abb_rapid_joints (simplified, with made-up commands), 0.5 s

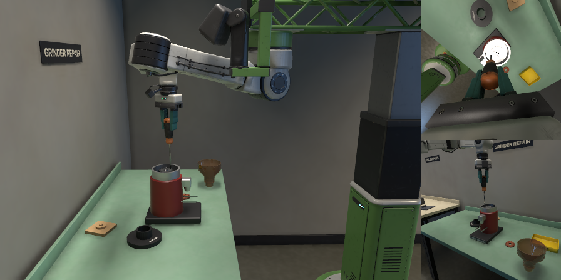R joints -27 103 93 115 -101 -82 37, 659 -195 385, 0 0 -100, 83 -55 0, 31. Torso joints 506. Base. Camera 541 1062 640, -3 -97 -24, -100 3 0
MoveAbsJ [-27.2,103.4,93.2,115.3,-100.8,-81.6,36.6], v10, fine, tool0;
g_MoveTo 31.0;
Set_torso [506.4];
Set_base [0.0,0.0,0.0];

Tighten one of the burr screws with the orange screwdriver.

MoveAbsJ [-27.0,108.3,97.1,113.8,-104.3,-76.6,-18.5], v40, fine, tool0;
g_MoveTo 21.4;
Set_torso [505.5];
